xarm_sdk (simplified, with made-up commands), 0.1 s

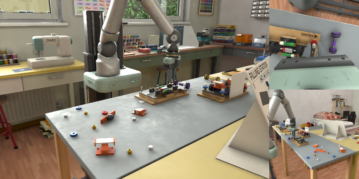R 389 201 67, 0 0 -100, -27 96 0, 23. Camera 1189 -623 373, -77 56 -31, 58 81 0
arm.set_servo_cartesian([388.6, 201.0, 67.2, 179.9, 0.2, -164.5])
arm.set_gripper_position(181)

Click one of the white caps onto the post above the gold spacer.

arm.set_servo_cartesian([389.4, 200.5, 75.2, 179.9, 0.2, -164.5])
